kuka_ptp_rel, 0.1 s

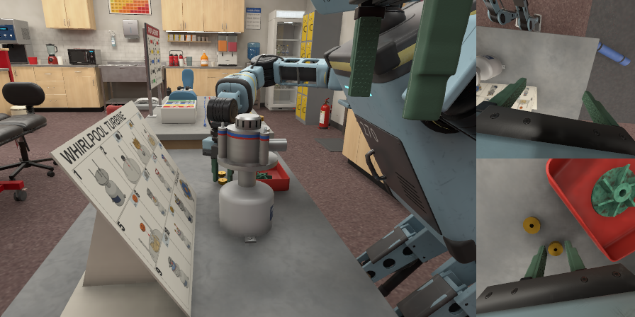R joints 124 38 -110 108 87 -72 -1, 482 -169 19, 0 1 -100, -94 33 0, 36. L joints 60 121 1 122 131 -100 28, 295 417 348, 0 0 -100, 0 100 0, 110. Torso joints 347. Base. Camera 408 682 375, 3 -95 -32, -100 -4 1

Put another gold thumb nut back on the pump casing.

R: GRIP(16.0)
